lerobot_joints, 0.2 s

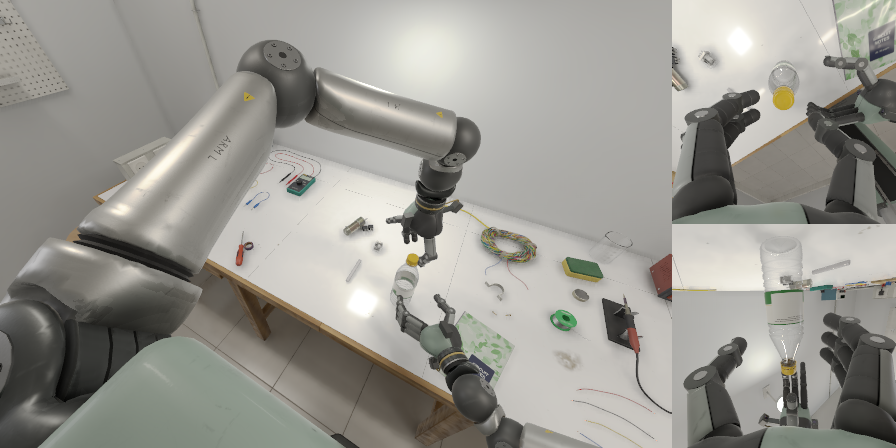R joints 55 34 -122 101 49 -23 -36, 535 19 125, 74 63 -23, -65 76 -1, 88, tips 0 -54 145, 23 52 147, 0 52 147, -23 52 147. L joints 109 13 -120 83 -67 21 -154, 590 78 254, 1 0 -100, -69 -73 -1, 56, tips 0 38 145, 23 -36 147, 0 -36 147, -23 -103 129. Torso joints 818. Camera 126 39 767, 61 35 -71, 49 -87 0
{"right_j1.pos": 55.0, "right_j2.pos": 33.6, "right_j3.pos": -122.0, "right_j4.pos": 101.0, "right_j5.pos": 49.5, "right_j6.pos": -22.9, "right_j7.pos": -35.5, "right_grip.pos": 70, "right_thumb_x.pos": 0.0, "right_thumb_y.pos": -53.9, "right_thumb_z.pos": 145.1, "right_index_x.pos": 23.0, "right_index_y.pos": 51.9, "right_index_z.pos": 146.8, "right_middle_x.pos": 0.0, "right_middle_y.pos": 51.9, "right_middle_z.pos": 146.8, "right_ring_x.pos": -23.0, "right_ring_y.pos": 51.9, "right_ring_z.pos": 146.8, "left_j1.pos": 109.4, "left_j2.pos": 12.7, "left_j3.pos": -120.0, "left_j4.pos": 82.9, "left_j5.pos": -66.6, "left_j6.pos": 21.2, "left_j7.pos": -153.7, "left_grip.pos": 44, "left_thumb_x.pos": 0.0, "left_thumb_y.pos": 38.0, "left_thumb_z.pos": 145.0, "left_index_x.pos": 23.0, "left_index_y.pos": -35.7, "left_index_z.pos": 146.5, "left_middle_x.pos": 0.0, "left_middle_y.pos": -35.7, "left_middle_z.pos": 146.5, "left_ring_x.pos": -23.0, "left_ring_y.pos": -102.6, "left_ring_z.pos": 129.1, "t1.pos": 817.6}

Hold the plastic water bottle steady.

{"right_j1.pos": 55.3, "right_j2.pos": 31.4, "right_j3.pos": -120.5, "right_j4.pos": 98.0, "right_j5.pos": 47.2, "right_j6.pos": -23.3, "right_j7.pos": -33.4, "right_grip.pos": 70, "right_thumb_x.pos": 0.0, "right_thumb_y.pos": -53.8, "right_thumb_z.pos": 145.1, "right_index_x.pos": 23.0, "right_index_y.pos": 51.6, "right_index_z.pos": 146.7, "right_middle_x.pos": 0.0, "right_middle_y.pos": 51.6, "right_middle_z.pos": 146.7, "right_ring_x.pos": -23.0, "right_ring_y.pos": 51.6, "right_ring_z.pos": 146.7, "left_j1.pos": 109.4, "left_j2.pos": 12.7, "left_j3.pos": -120.0, "left_j4.pos": 82.9, "left_j5.pos": -66.6, "left_j6.pos": 21.3, "left_j7.pos": -153.7, "left_grip.pos": 45, "left_thumb_x.pos": 0.0, "left_thumb_y.pos": 37.8, "left_thumb_z.pos": 145.0, "left_index_x.pos": 23.0, "left_index_y.pos": -35.6, "left_index_z.pos": 146.9, "left_middle_x.pos": 0.0, "left_middle_y.pos": -35.6, "left_middle_z.pos": 146.9, "left_ring_x.pos": -23.0, "left_ring_y.pos": -103.0, "left_ring_z.pos": 129.4, "t1.pos": 817.6}
